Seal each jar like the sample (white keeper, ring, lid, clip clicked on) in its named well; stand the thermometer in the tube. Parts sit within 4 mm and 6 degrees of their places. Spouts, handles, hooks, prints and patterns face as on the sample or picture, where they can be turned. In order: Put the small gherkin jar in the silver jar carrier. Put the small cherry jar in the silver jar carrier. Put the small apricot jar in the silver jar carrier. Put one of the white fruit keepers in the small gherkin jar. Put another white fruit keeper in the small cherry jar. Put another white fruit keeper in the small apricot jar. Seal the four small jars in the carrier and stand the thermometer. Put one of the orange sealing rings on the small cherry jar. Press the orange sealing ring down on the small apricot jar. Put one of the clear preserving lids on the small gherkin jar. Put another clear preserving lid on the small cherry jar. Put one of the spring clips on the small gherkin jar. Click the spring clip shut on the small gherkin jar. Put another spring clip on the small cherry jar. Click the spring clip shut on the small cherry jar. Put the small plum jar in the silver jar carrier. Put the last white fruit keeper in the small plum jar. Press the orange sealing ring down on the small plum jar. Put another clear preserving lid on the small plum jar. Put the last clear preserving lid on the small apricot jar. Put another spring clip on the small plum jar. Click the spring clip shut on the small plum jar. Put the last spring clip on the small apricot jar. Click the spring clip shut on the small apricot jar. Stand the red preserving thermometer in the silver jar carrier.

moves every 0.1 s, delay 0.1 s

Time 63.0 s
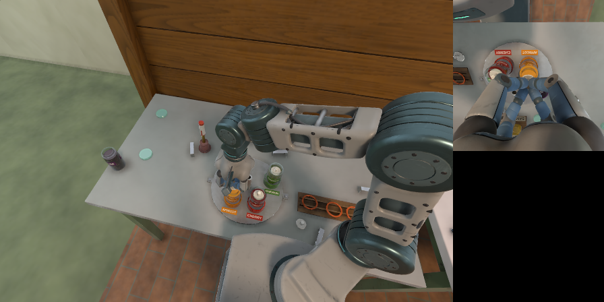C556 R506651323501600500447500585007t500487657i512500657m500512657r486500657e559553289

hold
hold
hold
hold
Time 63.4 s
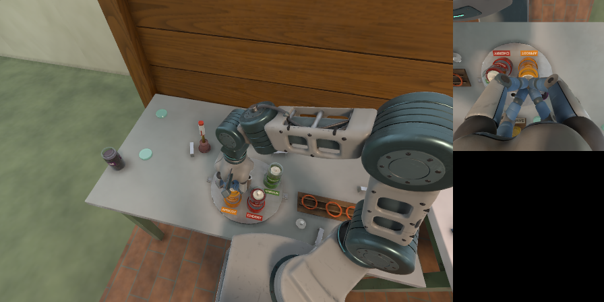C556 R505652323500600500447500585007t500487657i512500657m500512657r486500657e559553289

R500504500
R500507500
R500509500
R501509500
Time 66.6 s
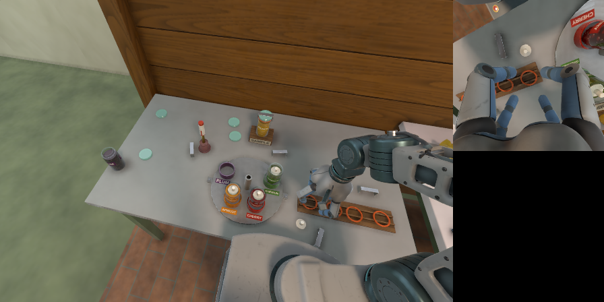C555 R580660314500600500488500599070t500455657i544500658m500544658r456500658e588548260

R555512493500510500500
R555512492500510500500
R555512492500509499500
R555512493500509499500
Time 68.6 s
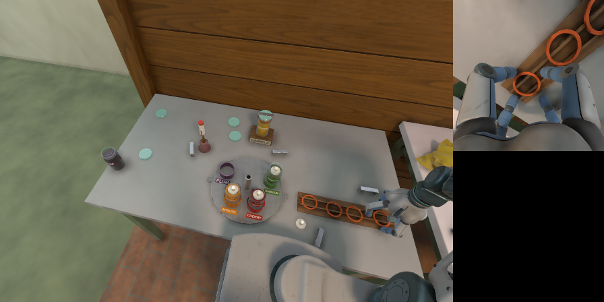C556 R639684306500600500523500597070t500455657i544500658m500544658r456500658e612562272

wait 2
R500500500
Rt500510500i495500500m500495500r506500500
hold
Rt500505500i495500500m500495500r506500500
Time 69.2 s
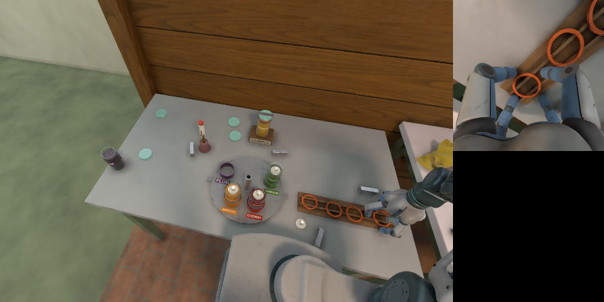C556 R639684306500600500523500597063t500461658i542500658m500542658r458500658e612562272

Rt500503500i495500500m500495500r506500500
Ri495500500m500495500
Ri498500499m500498499r502500499
Rt500502499i499500499m500499499r502500499
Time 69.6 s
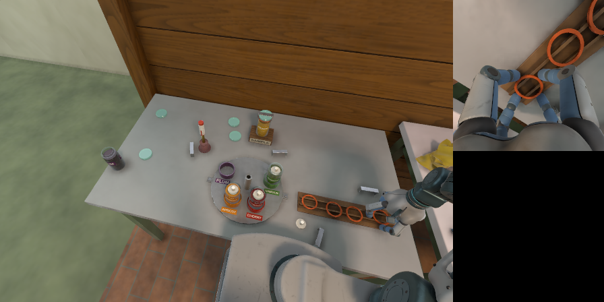C556 R639684306500600500523500597053t500465658i537500658m500537658r464500658e612562272

Rt500502500i499500500m500499500
hold
Rt500501500
hold
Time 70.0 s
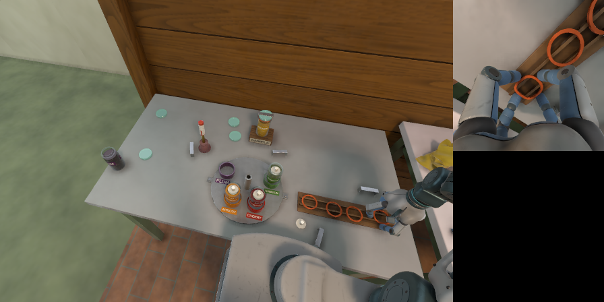C556 R639684306500600500523500597050t500467657i536500657m500536657r465500657e612562272

Rt500501500i499500500m500499500r502500500
hold
hold
hold
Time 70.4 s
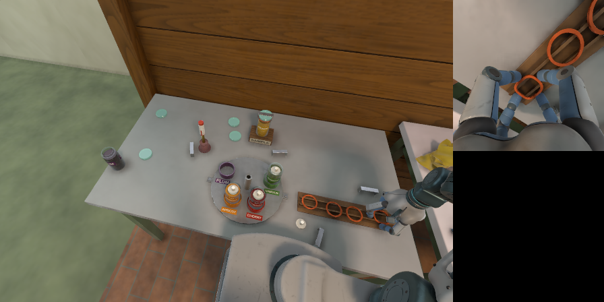C556 R639684306500600500523500597049t500468658i536500657m500535657r466500657e612562272

R497491501i499500500m500499500
R491481503500499500500
R478476508500495500500t500498500i500500499m500500499r499500500
R466476513500491500500t500497500i501500500m500501500r498500500
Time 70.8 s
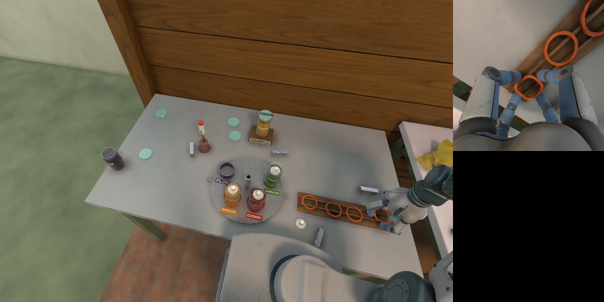C556 R636679308500600500522500598049t500468658i535500658m500535658r466500657e608558270

R458478517500489500500t500497500
R454481519499489500500
R453484519499489500500
R452485519500488501500
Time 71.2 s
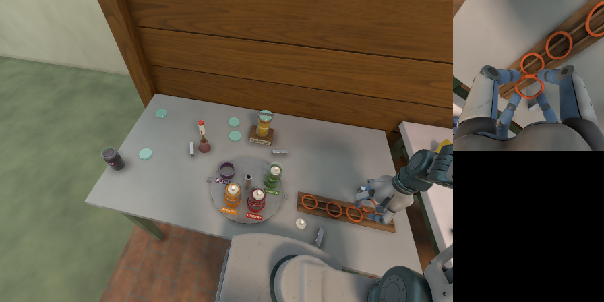C556 R618670315501600500506500600053t500464658i536500657m500536657r464500657e597553269

R452485519500488501500
R452485519500489501500
R452485519500489501500
R453485519500488501500
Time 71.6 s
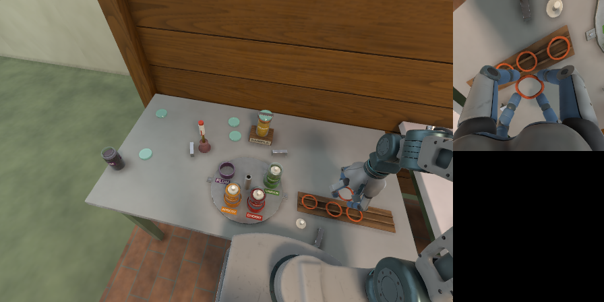C556 R598664322500600500489500599053t500464658i536500657m500536657r464500657e590550269

R453485519500488500500
R452485519500489500500
R452485519500489500500
R452485519500489501500
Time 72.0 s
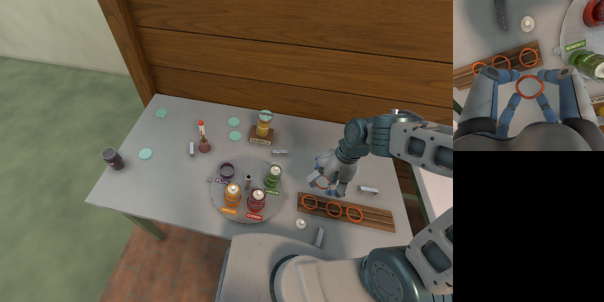C556 R578657330501600500473500596053t500464658i536500657m500536657r464500657e585549273

R452486519500488501500e487505516
R452487519500488500500
R453493518500489500500
R456500518500490501500
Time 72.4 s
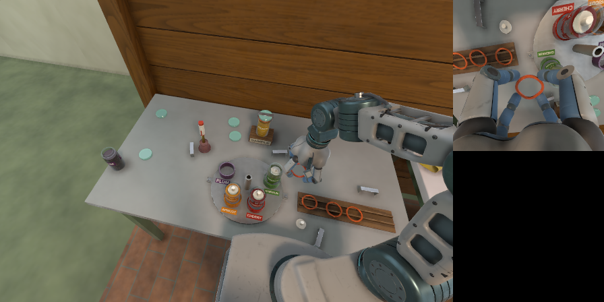C555 R557652338501600500457500590053t500464658i536500657m500536657r464500657e579551282

R468509513500492501500
R482514506500494501500
R493511503
hold
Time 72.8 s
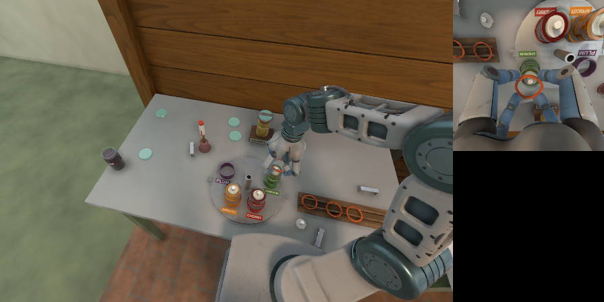C556 R545656343500600500447500585053t500464658i536500657m500536657r464500657e574553289

hold
hold
hold
R500504500
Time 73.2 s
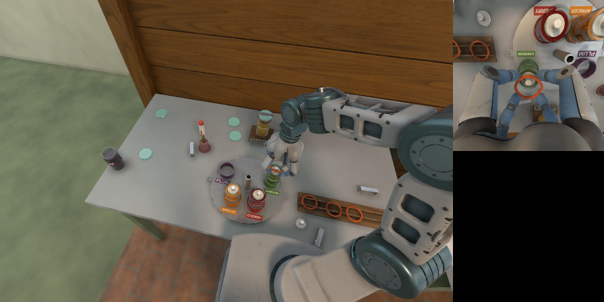C556 R545656343500600500447500585053t500464658i536500657m500536657r464500657e574553288

R501507499
R501509499
R500509500
R499509500
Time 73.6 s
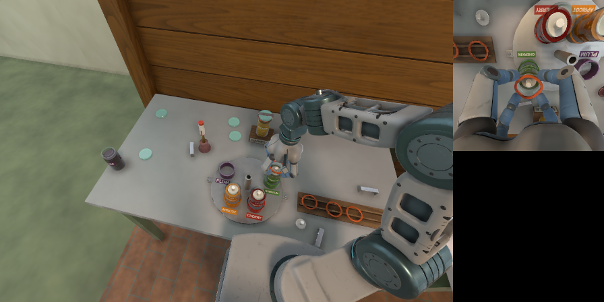C556 R545659342500600500447500585053t500464658i536500657m500536657r464500657e573554290

R499509500
hold
hold
R500500500
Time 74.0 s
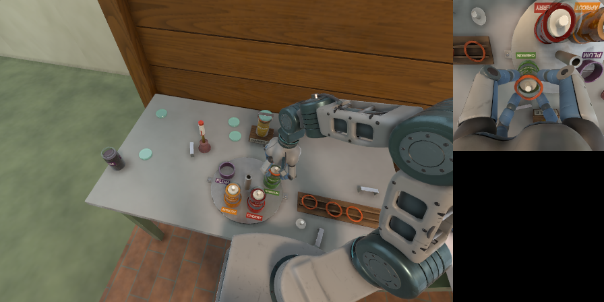C556 R545662343500600500447500585053t500464658i536500657m500536658r464500657e573554291

hold
Rm500499500
hold
Rt500494500i506500500m500505500r494500500
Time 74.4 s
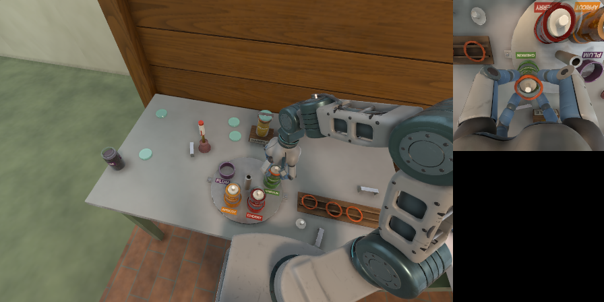C556 R545662343500600500447500585053t500464658i536500657m500536658r464500657e573554291

Rt500493500m500507500r492500500
Rr494500500
Rt500498500m500503500
hold
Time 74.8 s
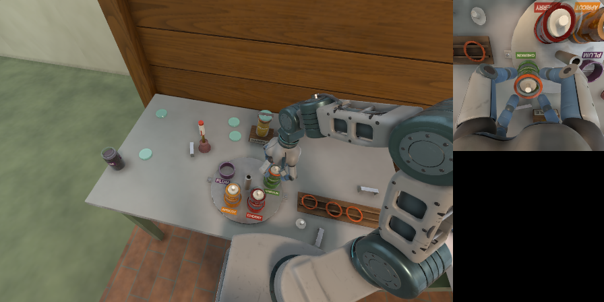C556 R545662343500600500447500585066t500457658i542500658m500543658r457500657e573554291

hold
R502489500t500492500i509500500m500508500r492500500
R505479498500501500500
R517476492500506500500i507500500
R531480485500511500500
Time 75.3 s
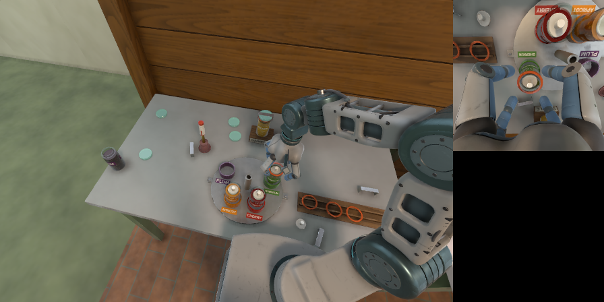C556 R547656342499600500448499586079t500451658i549500658m500549658r451500657e574553289

R542492480500514500500
R546504478500515500500
R546513478499515499500
R546517478499514499500
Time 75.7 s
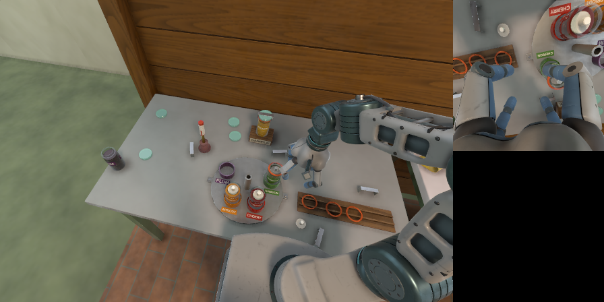C556 R567655333500600500470500595082t500450658i550500658m500550658r450500657e583550275

R546518478500514500500
R546518478500514500500
R546517478500515499500
R546517478500515499500
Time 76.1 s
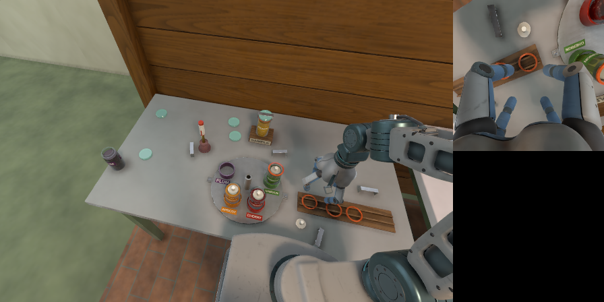C556 R584662325500600500487500599082t500450658i550500658m500550658r450500657e587550271

R546518478500515500500
R546519478500514500500e514507495
R544520479500514499500
R541520480500513499500
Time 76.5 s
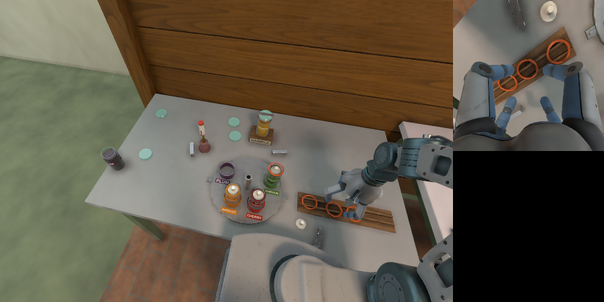C556 R606671314500600500512500599082t500450658i550500658m500550658r450500657e594552268

R531519485500510500500
R520517491500507500500
R509510495
R503503499500501499500
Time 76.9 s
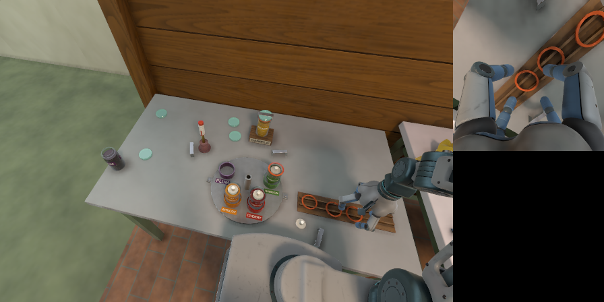C556 R615678310499600500522500597082t500450658i550500658m500550658r450500657e599554270

hold
hold
R504503496
R508507492
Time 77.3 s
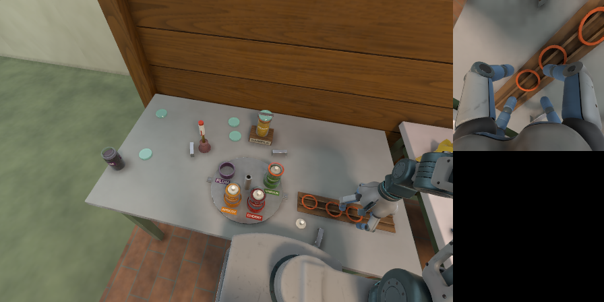C556 R616678309500600500523500597082t500450658i550500658m500550658r450500657e599555270

R509510491
R507510493
R507507497
R509502499
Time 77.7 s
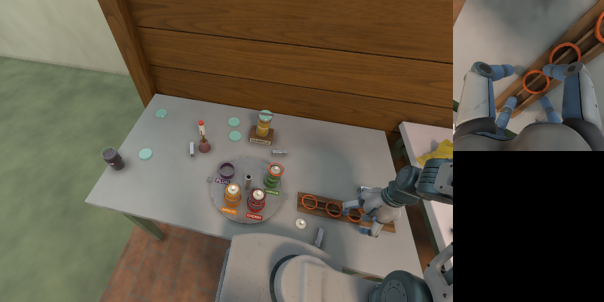C556 R619682306500600500522500597082t500450658i550500658m500550658r450500657e602556271

R510500500
R509500500
R509500501
R509500501
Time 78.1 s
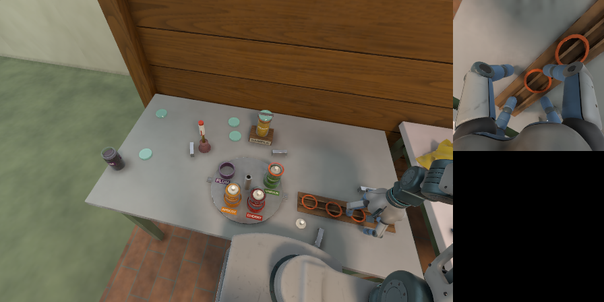C556 R624682306500600500523500597082t500450658i550500658m500550658r450500657e604557271

R506498500
R501497501
R491497506
R484498511
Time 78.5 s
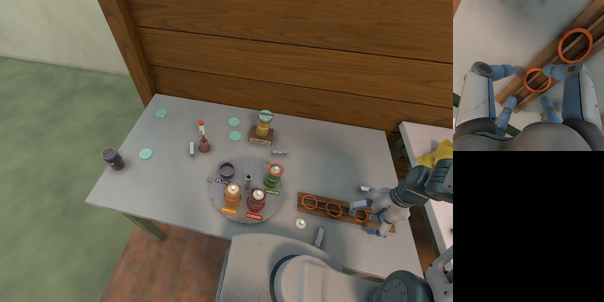C556 R625681307500600500523500597082t500450658i550500658m500550658r450500657e604557271

R488498509
hold
R500500500
hold
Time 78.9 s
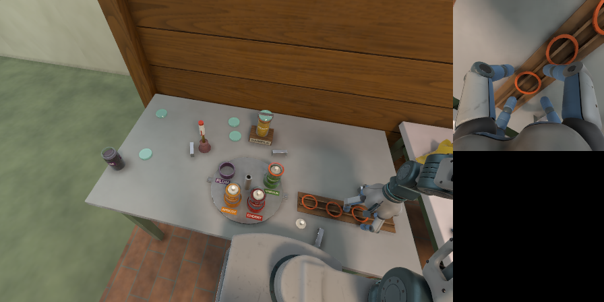C556 R621681310500600500523500597082t500450658i550500658m500550658r450500657e602557272

hold
R501503501
R502506503
R501508503
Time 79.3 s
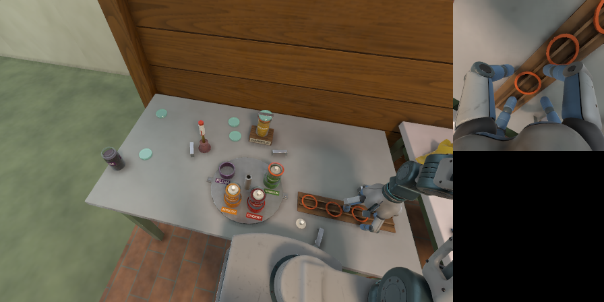C556 R621682310500600500523500597082t500450658i550500658m500550658r450500657e603557274

R500508501
R500506499
hold
R500500500
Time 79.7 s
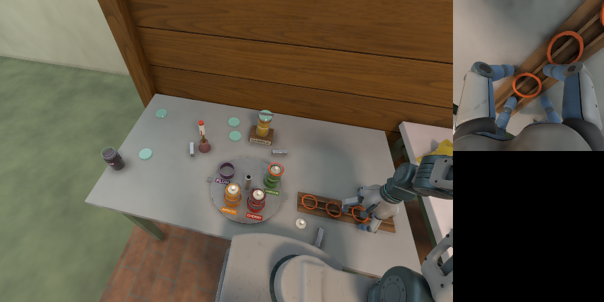C556 R621684310500600500523500597082t500450658i550500658m500550658r450500657e604558276

hold
Rt500506500i494500500m500494500r506500500
Rt500512500i488500500m500488500r512500500
Rt500512500i488500500m500488500r512500500
Ri489500500m500489500r511500500
Rt500502499i498500499m500498499r502500499
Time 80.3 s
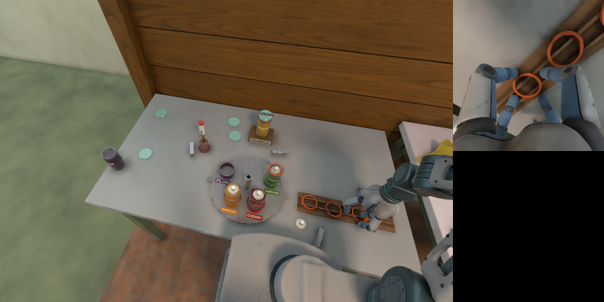C556 R621684310500600500523500597059t500461658i540500658m500540658r460500657e604558276

Rt500504500i496500500m500496500r504500500
Rt500502500i498500500m500498500r501500500
Ri498500500m500498500
Rt500501500i498500500m500498500r502500500
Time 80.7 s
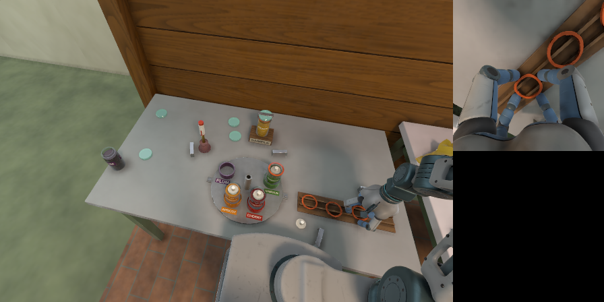C556 R621684310500600500523500597051t500465658i535500657m500535657r464500657e604558276

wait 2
Rt500501500i498500500m500498500
Rr501500500
Rt500502500
Rr502500500
hold
Ri498500500m500499500
hold
Rt500501500
R499498500
R496490501i500500499
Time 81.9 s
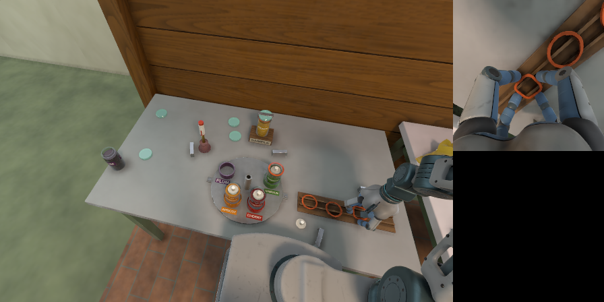C556 R621684310500600500523500597047t500467658i533500658m500533658r466500657e604558275

R490481501500498500500t500498500i502500500m500501500r499500500
R476475502500494500500t500497500i503500500m500503500r498500500
R461474504500490500500
R451477505500488500500
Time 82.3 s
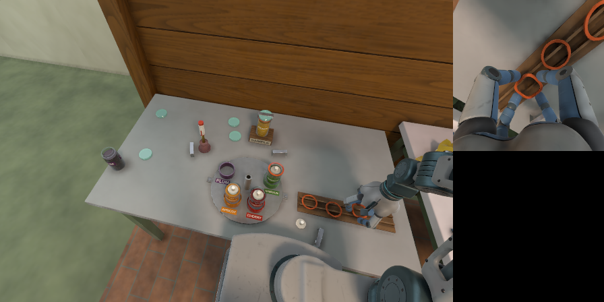C556 R614676311500600500517500599051t500465658i535500658m500535658r465500658e596553269

R448481505499488500500
R448483505499487501500e482495487
R447483505500487501500e485498486
R446483505500487501500e487498490
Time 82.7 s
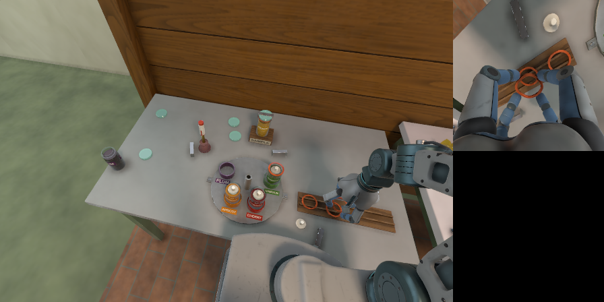C556 R592667313500600500498500600053t500464658i536500658m500536658r464500658e588549262

R446483505500487500500
R446484506499487501500
R447483506499488501500
R447483505500488501500
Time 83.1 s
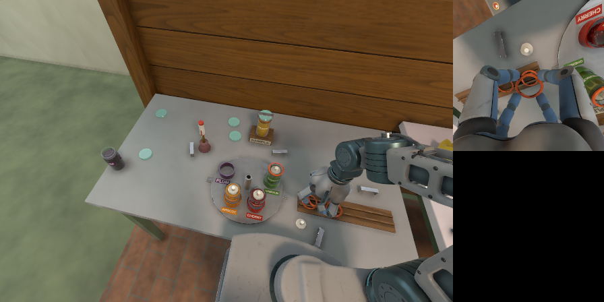C556 R569660315501600500480500598053t500464658i536500658m500536658r464500658e585549262

R447484505500487501500
R446485505500487501500
R446485505500487500500
R447490505500488500500
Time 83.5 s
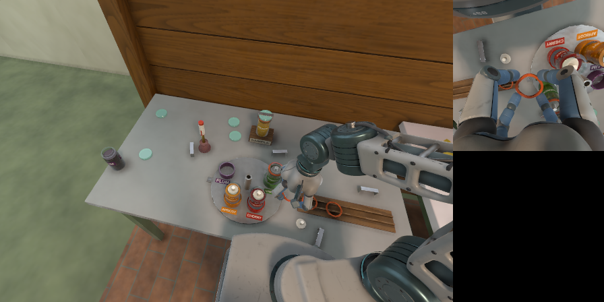C556 R546653317500600500462500593053t500464658i536500658m500536658r464500658e581549269

R450497505500488500500
R463507504500491501500
R478514502500494501500
R491512501500497501500
